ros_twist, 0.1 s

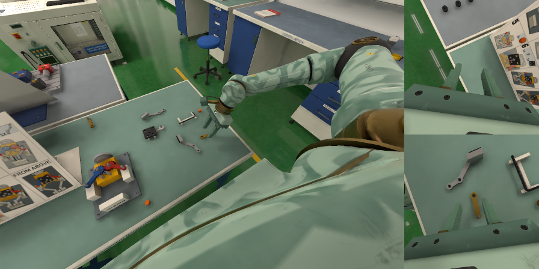R 395 -235 53, 7 45 -89, 99 -17 0, 44. L 279 596 231, 29 36 -89, 79 -61 1, 44. Base. Camera 120 -37 529, 47 -29 -83, -52 -85 0

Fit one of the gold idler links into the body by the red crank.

right_twist: {linear: {x: 0.028, y: -0.016, z: -0.084}, angular: {x: 0.00, y: 0.00, z: 0.00}}
right_gripper: {position: 0.025}
left_twist: {linear: {x: 0.000, y: 0.000, z: 0.000}, angular: {x: 0.00, y: 0.00, z: 0.00}}
left_gripper: {position: 0.044}
cmd_vel: {linear: {x: 0.000, y: 0.000}, angular: {z: 0.00}}
